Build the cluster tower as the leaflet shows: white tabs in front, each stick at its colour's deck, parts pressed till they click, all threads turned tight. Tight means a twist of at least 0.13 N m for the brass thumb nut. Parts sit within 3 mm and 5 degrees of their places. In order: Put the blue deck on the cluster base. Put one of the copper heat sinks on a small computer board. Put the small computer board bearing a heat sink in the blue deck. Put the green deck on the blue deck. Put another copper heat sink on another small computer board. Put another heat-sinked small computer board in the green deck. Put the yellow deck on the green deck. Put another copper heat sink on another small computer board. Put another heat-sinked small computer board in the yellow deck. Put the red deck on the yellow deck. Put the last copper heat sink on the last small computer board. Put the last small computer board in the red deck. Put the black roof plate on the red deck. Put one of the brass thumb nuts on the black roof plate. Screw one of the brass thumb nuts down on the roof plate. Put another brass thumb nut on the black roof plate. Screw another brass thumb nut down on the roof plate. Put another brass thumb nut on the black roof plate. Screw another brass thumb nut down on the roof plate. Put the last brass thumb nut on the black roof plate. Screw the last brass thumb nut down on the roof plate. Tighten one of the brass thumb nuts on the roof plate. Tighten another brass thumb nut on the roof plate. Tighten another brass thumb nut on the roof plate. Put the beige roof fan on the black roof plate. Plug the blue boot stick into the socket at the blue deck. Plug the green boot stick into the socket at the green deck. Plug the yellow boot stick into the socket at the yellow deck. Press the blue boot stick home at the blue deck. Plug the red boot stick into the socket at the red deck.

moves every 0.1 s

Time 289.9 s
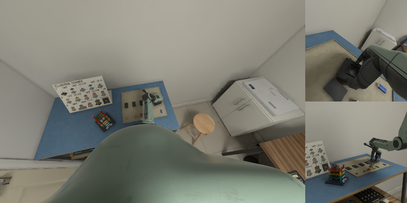C558 R509731395491598519590500543045t520511648i519596650m508552590r486549579e495660283

Rt500511500i501492500m500500498r500500498
Rt500516499i501487499m500499496r500500496
Rt500515499i501486499
Rm500500496r500500497
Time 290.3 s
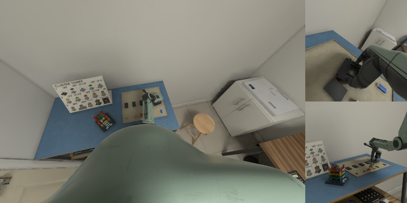C558 R509731395491598519590500543040t520515649i520595650m508552586r487549576e495660283

Rm500500496r500500497
Rm500500496r500500497
Rm500500496r500501497
Rm500500496r500501497
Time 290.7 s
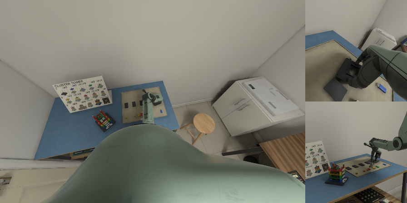C558 R509730395491598519590500543040t520515649i520595650m508552581r487549572e495660283

R500500500
R499489500m500501497r500501497
R497476499
R488469494500499500500
